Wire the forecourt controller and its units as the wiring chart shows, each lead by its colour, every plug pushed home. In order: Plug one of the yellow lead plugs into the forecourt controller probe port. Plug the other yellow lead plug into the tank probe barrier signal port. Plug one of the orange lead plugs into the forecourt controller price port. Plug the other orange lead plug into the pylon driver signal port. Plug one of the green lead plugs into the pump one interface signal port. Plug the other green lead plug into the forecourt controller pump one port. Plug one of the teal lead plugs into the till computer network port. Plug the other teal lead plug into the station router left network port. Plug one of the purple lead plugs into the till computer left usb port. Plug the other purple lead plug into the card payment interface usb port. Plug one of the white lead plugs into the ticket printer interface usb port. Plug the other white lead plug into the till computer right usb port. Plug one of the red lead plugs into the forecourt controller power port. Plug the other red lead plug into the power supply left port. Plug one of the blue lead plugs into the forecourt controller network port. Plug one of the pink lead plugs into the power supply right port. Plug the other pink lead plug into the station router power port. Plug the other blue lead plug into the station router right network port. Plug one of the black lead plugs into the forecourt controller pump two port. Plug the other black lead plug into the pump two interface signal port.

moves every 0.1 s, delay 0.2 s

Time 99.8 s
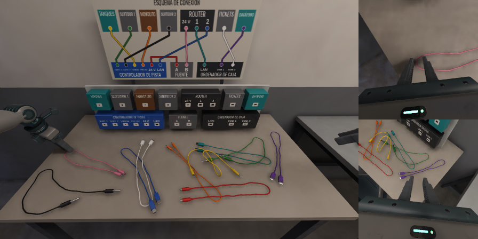C536 R635590342467582547582500557029e664559229 L358645382510597524593500462029e343562283 E500536

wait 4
L501499500
hold
hold
L500487498
L499473497501500500500
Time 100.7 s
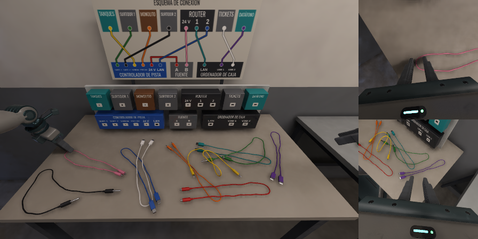C536 R635590342467582547582500557029e664559229 L358645382510597524593500462029e343563284 E500536

L498457495
Re500500501 L498449493e495481490
L497450493
L498457493
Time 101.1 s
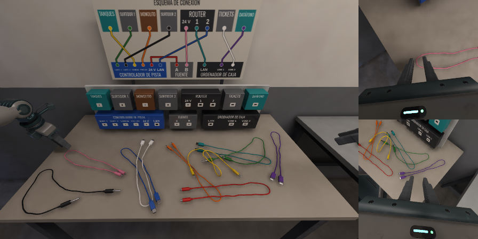C536 R635590342467582547582500557029e664559229 L357634381510596525593500462029e341559281 E500536

L499473495
L499486497
hold
hold
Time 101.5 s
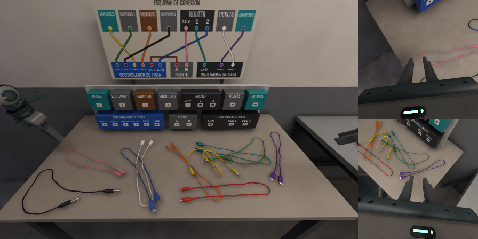C536 R635590342467582547582500557029e664559229 L357623380510596525593500462029e340555279 E500536

hold
hold
R488500502 L500491495
R474500505 L501480489
R453501507 L502467478503502499500
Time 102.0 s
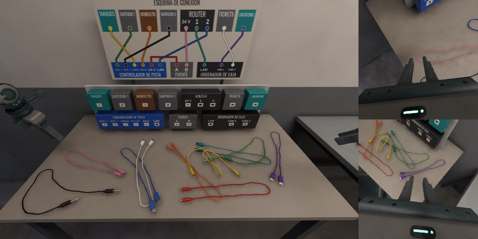C536 R635590342467582547582500557029e664559229 L357622380510596524593500462029e340555279 E500536

R438502506499499499500 L503461467507505497500
R426504504498499498500 L504458456511508495500
R419505501497498498500 L505459449514510493500
R416508499497498498500 L506460446515512492500
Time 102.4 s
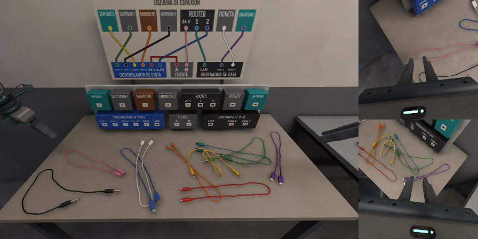C536 R616591345468583546582500558029e664557236 L357610370513594530591500458029e335554266 E500536

R415509497497498498500e491483552 L506462445515512491500
R415510495497497498500e488480557 L506466449513511491500
R416510493496497498500e483477563 L506471455510508492500
R416511492496497498500e477477569 L505478465507506494500
